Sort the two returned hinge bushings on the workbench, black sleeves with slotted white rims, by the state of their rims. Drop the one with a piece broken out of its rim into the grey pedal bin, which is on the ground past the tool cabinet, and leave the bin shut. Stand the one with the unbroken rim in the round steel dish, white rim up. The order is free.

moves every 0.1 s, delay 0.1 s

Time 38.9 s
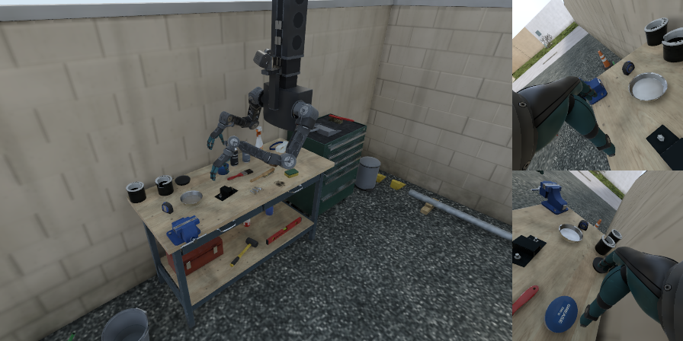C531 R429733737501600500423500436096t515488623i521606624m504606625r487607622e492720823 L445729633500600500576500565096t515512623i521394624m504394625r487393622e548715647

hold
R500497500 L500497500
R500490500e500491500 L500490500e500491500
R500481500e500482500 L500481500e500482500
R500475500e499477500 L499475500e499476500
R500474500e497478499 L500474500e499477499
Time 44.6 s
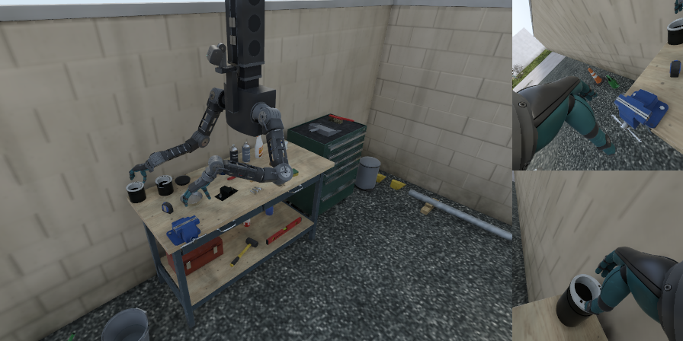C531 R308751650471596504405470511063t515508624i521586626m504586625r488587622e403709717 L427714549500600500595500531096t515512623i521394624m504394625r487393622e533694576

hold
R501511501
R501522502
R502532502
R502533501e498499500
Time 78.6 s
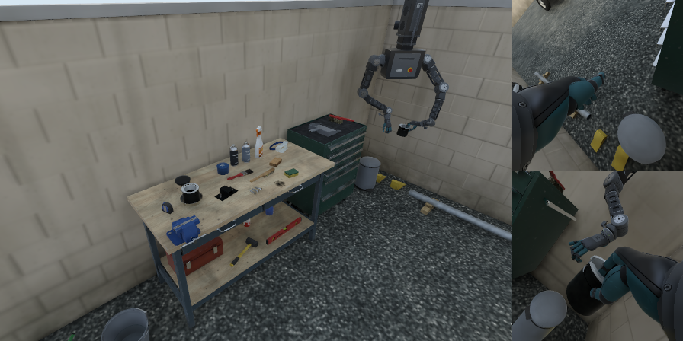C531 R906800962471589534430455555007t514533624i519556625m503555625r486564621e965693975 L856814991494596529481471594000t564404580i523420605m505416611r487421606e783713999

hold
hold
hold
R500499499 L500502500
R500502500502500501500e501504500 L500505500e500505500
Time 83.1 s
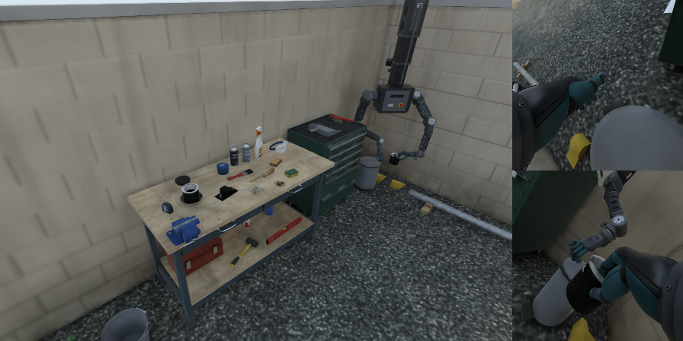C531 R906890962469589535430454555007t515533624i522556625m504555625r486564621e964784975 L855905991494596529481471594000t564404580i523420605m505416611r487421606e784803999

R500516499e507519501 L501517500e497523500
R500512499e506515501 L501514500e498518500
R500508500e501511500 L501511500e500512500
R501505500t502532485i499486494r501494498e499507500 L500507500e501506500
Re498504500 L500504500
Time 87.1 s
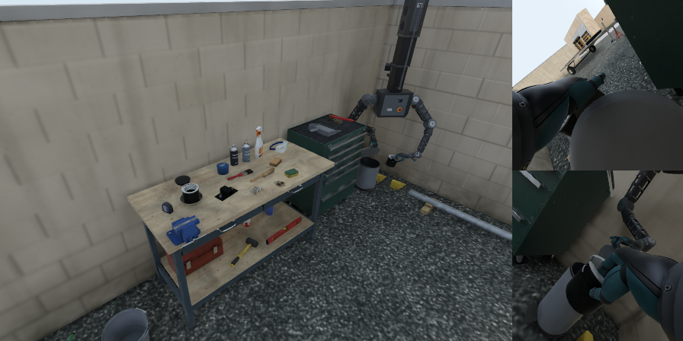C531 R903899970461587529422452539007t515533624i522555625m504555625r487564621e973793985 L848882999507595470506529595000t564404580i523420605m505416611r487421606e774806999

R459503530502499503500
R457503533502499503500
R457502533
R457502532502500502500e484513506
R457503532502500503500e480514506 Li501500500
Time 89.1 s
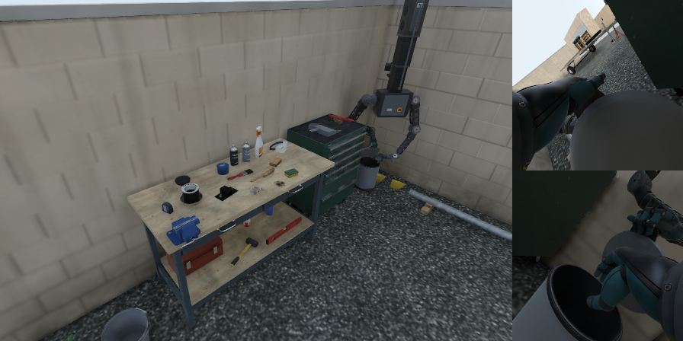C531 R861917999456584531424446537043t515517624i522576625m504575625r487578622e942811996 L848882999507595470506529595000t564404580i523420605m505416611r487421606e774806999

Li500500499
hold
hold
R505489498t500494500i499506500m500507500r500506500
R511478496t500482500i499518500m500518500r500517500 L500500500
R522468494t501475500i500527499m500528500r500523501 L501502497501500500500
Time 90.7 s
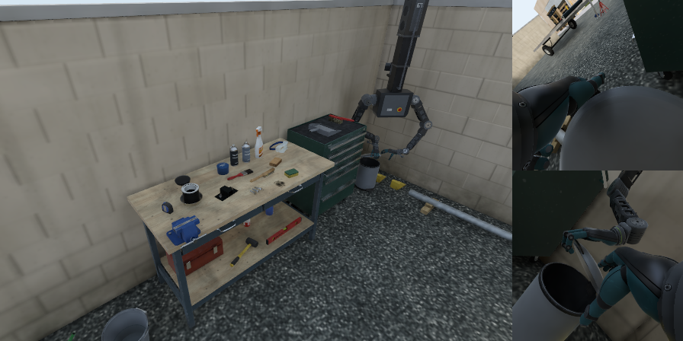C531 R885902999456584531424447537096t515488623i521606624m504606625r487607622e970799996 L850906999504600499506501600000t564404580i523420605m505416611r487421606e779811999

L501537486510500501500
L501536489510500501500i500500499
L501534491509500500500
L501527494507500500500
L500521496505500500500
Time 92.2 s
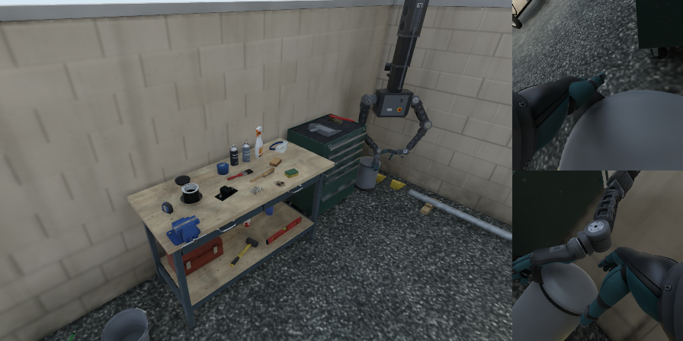C531 R885902999456584531424447537096t515488623i521606624m504606625r487607622e970799996 L852934987502597523506476597000t564404580i523420604m505416611r487421606e799815999

L500459489
L499451495
L500449498
L501451498e475495508
L501459499
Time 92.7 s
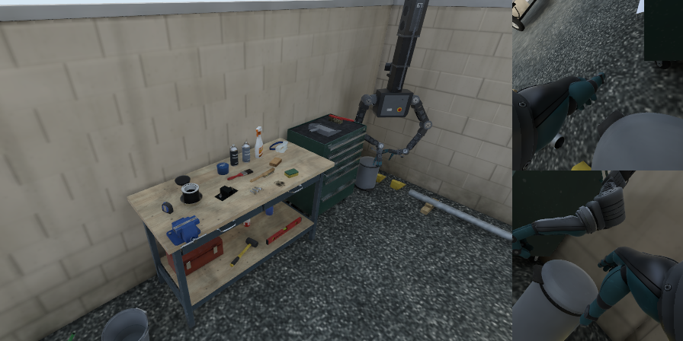C531 R885902999456584531424446537096t515488623i521606624m504606625r487607622e970799996 L852914981502597523506476597000t564404580i523420604m505416611r487421606e784814999

L500470500
L500484500
hold
hold
hold
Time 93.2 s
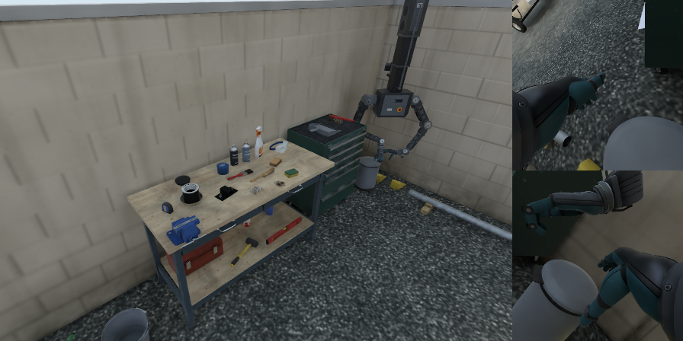C531 R885902999456584531424446537096t515488623i521606624m504606625r487607622e969799996 L852900981502597524506476597000t564404580i523420604m505416611r487421606e778812999

hold
hold
hold
hold
hold
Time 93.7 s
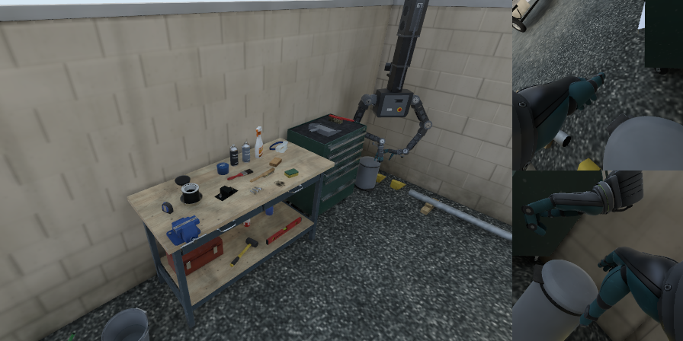C531 R885902999456584531424447537096t515488623i521606624m504606625r487607622e969799996 L852901981502597524506476597000t564404580i523420604m505416611r487421606e778812999

hold
hold
hold
hold
hold
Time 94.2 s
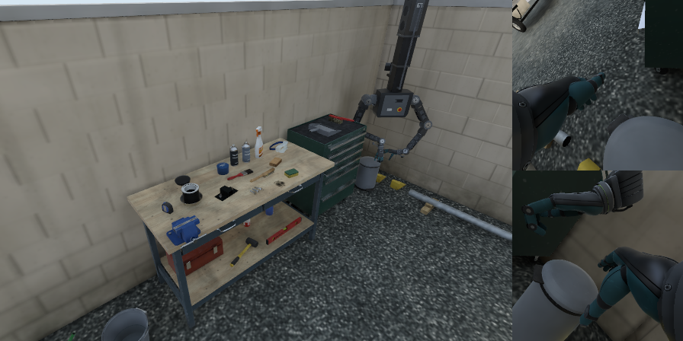C531 R885902999456584531424447537096t515488623i521606624m504606625r487607622e969799996 L852901981502597524506476597000t564404580i523420604m505416611r487421606e778812999

done
